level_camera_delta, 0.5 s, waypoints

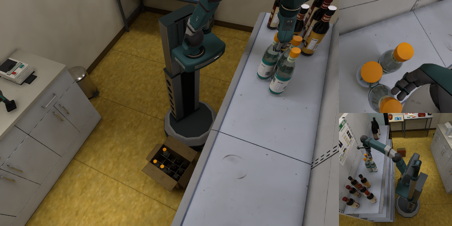R 383 612 714, 8 80 60, -10 60 -79, 55, tips 15 12 124, 21 82 125, 5 82 125. Base. Camera 2104, -8 85 53, 100 10 0

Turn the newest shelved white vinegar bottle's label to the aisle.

R500499499500500500478t500512500i500488500m500488500 B500500500
